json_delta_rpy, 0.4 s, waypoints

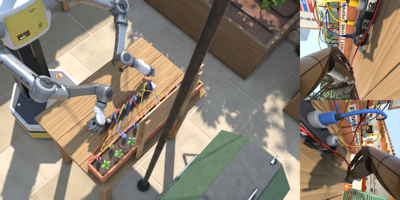R 656 -74 60, -25 -70 -67, 94 -34 1, 0, tips 18 41 121, 18 65 124, 7 49 67, -11 47 60. L 619 471 60, 2 75 -66, -100 -1 -3, 0, tips 18 -40 122, 19 -64 123, 7 -49 68, -11 -47 60. Base. Camera 1230 -450 1708, -25 41 -88, 72 69 11

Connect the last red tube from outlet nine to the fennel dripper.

{"right": {"position": {"x": -1.9, "y": -0.5, "z": 51.2}, "rotation": {"roll": 15.4, "pitch": -5.8, "yaw": -3.3}, "thumb": {"thumb_x": 2.0, "thumb_y": 23.3, "thumb_z": -10.8}, "index": {"index_x": 5.2, "index_y": -24.0, "index_z": -15.9}, "middle": {"middle_x": 0.0, "middle_y": -0.2, "middle_z": -0.7}, "ring": {"ring_x": 0.0, "ring_y": 0.0, "ring_z": 0.1}}, "left": {"position": {"x": 0.3, "y": -9.0, "z": 50.8}, "rotation": {"roll": -16.3, "pitch": -4.0, "yaw": 6.1}, "thumb": {"thumb_x": 2.1, "thumb_y": -13.5, "thumb_z": -5.9}, "index": {"index_x": 1.4, "index_y": 10.2, "index_z": -4.2}, "middle": {"middle_x": 0.0, "middle_y": 0.0, "middle_z": 0.1}, "ring": {"ring_x": 0.0, "ring_y": 0.0, "ring_z": 0.1}}}
